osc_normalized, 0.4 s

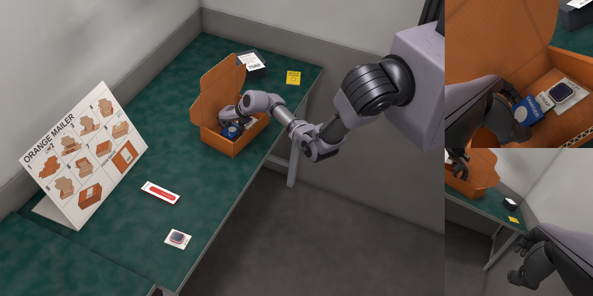R 379 -260 916, 20 5 -98, 94 26 21, 36, tips 15 21 124, 23 72 125, 5 72 125, -13 73 121, -34 73 109. L 592 294 817, 0 0 -100, -90 -44 0, 50, tips 15 -14 124, 23 -78 126, 5 -78 125, -12 -42 56, -28 -39 51. Base. Camera -646 928 2112, 64 -30 -71, -43 -90 0

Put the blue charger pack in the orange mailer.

[0.000, 0.000, 0.000, 0.000, 0.000, 0.000, 0.25, 0.000, 0.000, 0.000, 0.000, 0.000, 0.000, 0.000, 0.000, 0.000, 0.000, 0.000, 0.000, 0.000, 0.000, 0.000, 0.000, 0.000, -0.032, 0.000, 0.000, 0.000, -0.15, -0.004, 0.125, 0.016, 0.004, -0.073, 0.007, 0.000, -0.072, 0.012, 0.000, 0.000, 0.000, -0.002, 0.002, 0.000, 0.000, 0.000, 0.000]
